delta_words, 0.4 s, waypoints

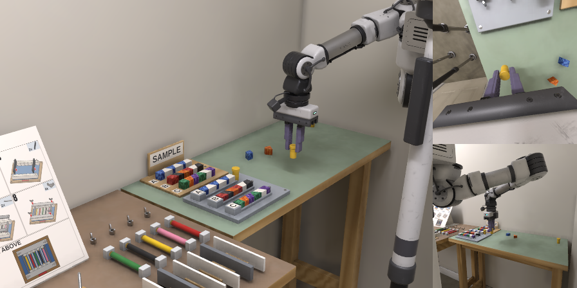R 217 604 1547, 0 100 1, -79 0 61, 21. Base. Camera 701, 0 36 93, 100 -1 0

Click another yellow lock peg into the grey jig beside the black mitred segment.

R left 108 down 1 near 73 cw 3 close 3 B500500500
